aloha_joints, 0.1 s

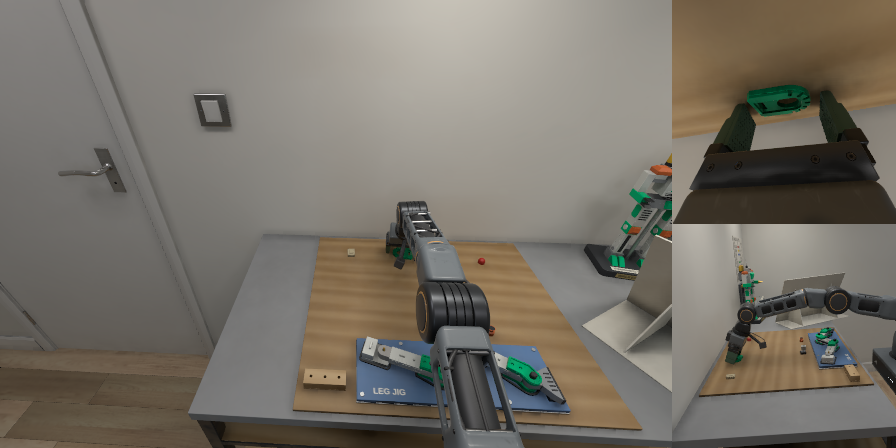R joints -2 68 33 -4 56 8, 775 15 27, 40 -4 -92, 8 100 0, 81. Torso joints 356. Base. Camera 28 173 622, 82 6 -57, 7 -100 0
[-0.034, 1.185, 0.571, -0.061, 0.977, 0.142, 0.86, 0.356, 0.000, 0.000, 0.000]

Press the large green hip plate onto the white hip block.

[-0.035, 1.180, 0.580, -0.062, 0.970, 0.143, 0.43, 0.356, 0.000, 0.000, 0.000]
